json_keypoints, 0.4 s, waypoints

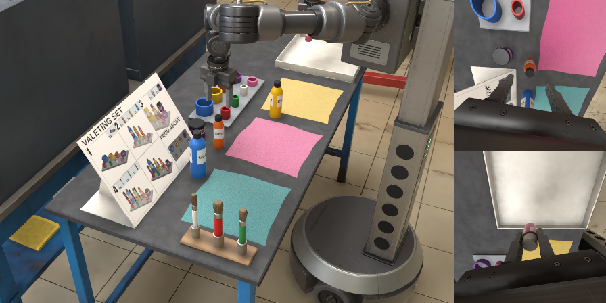R 419 -270 173, 0 0 -100, -94 -34 0, 28. L 444 410 190, 0 0 -100, -100 4 0, 67. Base. Camera -336 1678 1110, 40 -69 -60, -86 -51 0
{"right": {"points": [419.5, -270.8, 292.9, 441.5, -262.1, 172.9, 396.7, -278.5, 172.9]}, "left": {"points": [444.1, 410.1, 310.3, 400.5, 412.0, 190.3, 487.2, 408.2, 190.2]}, "base": [0.0, 0.0, 0.000]}

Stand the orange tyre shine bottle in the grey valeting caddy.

{"right": {"points": [419.6, -270.5, 292.7, 439.4, -262.7, 172.7, 399.0, -277.5, 172.8]}, "left": {"points": [445.0, 407.6, 184.1, 404.3, 414.6, 64.2, 485.1, 400.4, 64.0]}}
